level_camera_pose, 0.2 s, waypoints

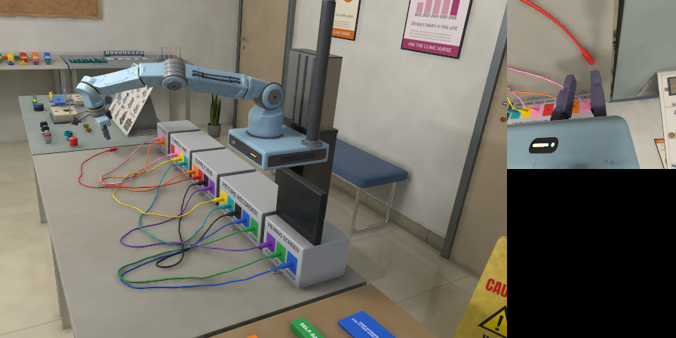R -559 558 1685, 22 97 13, -51 0 86, 24. Base. Camera 630, 2 37 93, 100 -7 0
R360639671522597513449500586024 B500500500

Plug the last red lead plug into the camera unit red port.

R361641671521597514444500583024
